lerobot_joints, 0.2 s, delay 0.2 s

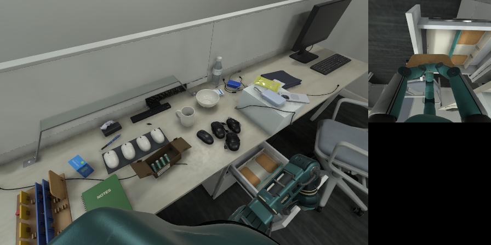R joints 12 27 86 -38 -111 -67, 542 -168 769, 34 -11 -93, 66 74 15, 1, tips 0 -7 152, 6 4 152, -10 6 152. Torso joints 579. Base. Head 41 49. Camera 88 51 1471, 49 43 -76, 66 -75 0
{"j1.pos": 11.9, "j2.pos": 26.7, "j3.pos": 86.4, "j4.pos": -38.5, "j5.pos": -111.0, "j6.pos": -67.0, "grip.pos": 1, "thumb_x.pos": 0.0, "thumb_y.pos": -7.1, "thumb_z.pos": 151.6, "index_x.pos": 6.2, "index_y.pos": 3.6, "index_z.pos": 151.6, "middle_x.pos": -10.4, "middle_y.pos": 6.0, "middle_z.pos": 152.4, "t1.pos": 578.9, "forward.pos": 0.0, "left.pos": 0.0, "turn_left.pos": 0.0, "pan.pos": 41.1, "tilt.pos": 49.2}

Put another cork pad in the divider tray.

{"j1.pos": 11.9, "j2.pos": 26.6, "j3.pos": 86.7, "j4.pos": -38.5, "j5.pos": -111.1, "j6.pos": -67.0, "grip.pos": 0, "thumb_x.pos": 0.0, "thumb_y.pos": 2.7, "thumb_z.pos": 146.5, "index_x.pos": -6.0, "index_y.pos": -4.0, "index_z.pos": 143.6, "middle_x.pos": 5.5, "middle_y.pos": -1.9, "middle_z.pos": 142.6, "t1.pos": 578.9, "forward.pos": 115.0, "left.pos": 0.0, "turn_left.pos": 0.0, "pan.pos": 41.1, "tilt.pos": 49.2}
